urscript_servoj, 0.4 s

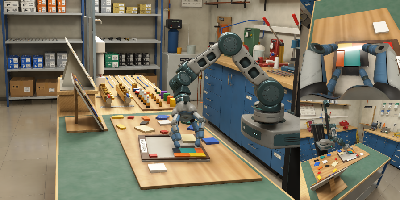R joints -57 76 34 103 -55 40 75, 539 240 67, 5 65 -76, 57 -64 -51, 97, tips 0 -60 157, 59 0 157, 0 56 157, -56 0 157. Torso joints 577. Base. Camera 1061 1698 563, -24 -95 -22, -97 24 1
servoj([-0.9924, 1.3327, 0.5924, 1.7910, -0.9609, 0.7025, 1.3069])
rq_move(101)
set_thumb([0.000, -0.060, 0.157])
set_index([0.059, 0.000, 0.157])
set_middle([0.000, 0.056, 0.157])
set_ring([-0.056, 0.000, 0.157])
set_torso([0.577])
set_base([0.000, 0.000, 0.0000])

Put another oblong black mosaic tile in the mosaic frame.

servoj([-0.9937, 1.3404, 0.5638, 1.8454, -0.9788, 0.7358, 1.3401])
rq_move(99)
set_thumb([0.000, -0.059, 0.158])
set_middle([0.000, 0.058, 0.157])
set_ring([-0.058, 0.000, 0.157])
set_base([0.000, 0.000, 0.0001])
